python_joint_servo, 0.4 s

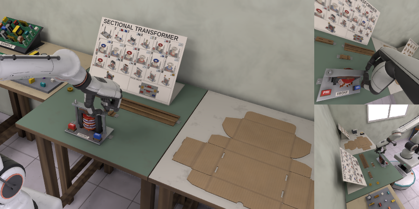R joints 11 -22 135 -38 39 35, 481 -118 106, 3 -1 -100, 81 -59 3, 3, tips 24 49 154, 26 83 157, 9 63 92, -15 59 82, -31 58 74. Torso joints 357. Base. Camera -438 -604 899, 77 24 -58, 33 -94 5
arm.servo_j([0.184, -0.377, 2.359, -0.667, 0.683, 0.606])
arm.gripper.move(0.003)
arm.move_thumb(0.024, 0.049, 0.154)
arm.move_index(0.026, 0.083, 0.157)
arm.move_middle(0.009, 0.063, 0.092)
arm.move_ring(-0.015, 0.059, 0.082)
arm.move_little(-0.031, 0.058, 0.074)
torso.move(0.357)
base.move(0.000, 0.000, 0.000)

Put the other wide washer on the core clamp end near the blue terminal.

arm.servo_j([0.186, -0.383, 2.352, -0.661, 0.695, 0.589])
arm.gripper.move(0.006)
arm.move_thumb(0.024, 0.047, 0.154)
arm.move_index(0.026, 0.084, 0.157)
arm.move_middle(0.009, 0.063, 0.091)
arm.move_ring(-0.014, 0.059, 0.082)
arm.move_little(-0.032, 0.058, 0.074)
